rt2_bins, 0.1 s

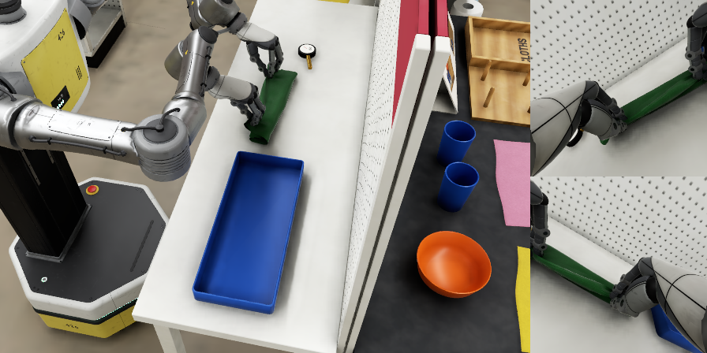R 570 109 44, 24 9 -97, 97 -6 24, 0, tips 18 45 134, 26 57 136, 6 61 135, -12 62 133. L 580 295 43, 23 -12 -96, -97 6 -24, 0, tips 18 -45 134, 25 -58 136, 6 -56 134, -11 -59 133. Base. Camera 812 -878 988, -13 63 -76, 98 20 0

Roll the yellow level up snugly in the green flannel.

0 126 127 129 128 128 128 117 128 128 128 127 126 127 127 128 127 128 128 128 127 129 129 128 128 128 161 128 131 127 127 126 128 128 127 127 128 128 128 128 128 128
